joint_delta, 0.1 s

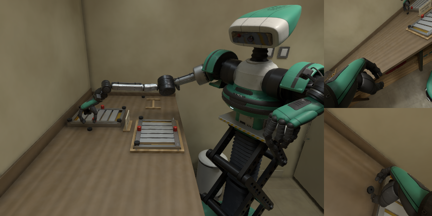R joints 57 41 -24 46 32 -59 19, 644 -537 62, 1 1 -100, 87 -50 1, 40, tips 15 19 124, 24 74 125, 7 74 125, -10 40 66, -21 39 60. L joints 70 115 -46 136 115 -62 -2, 327 310 284, -1 0 -100, -88 48 1, 16, tips 15 -31 125, 23 -61 126, 7 -62 126, -10 -40 66, -21 -39 59. Torso joints 301. Base. Camera 844 552 573, -49 -79 -38, -86 52 3

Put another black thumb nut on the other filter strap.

R487489500475497534498501t500500500i500500500m500500500r500500500l500500500 L500500500500500500500501t500500500m500500500r500500500l500500499 B500500500
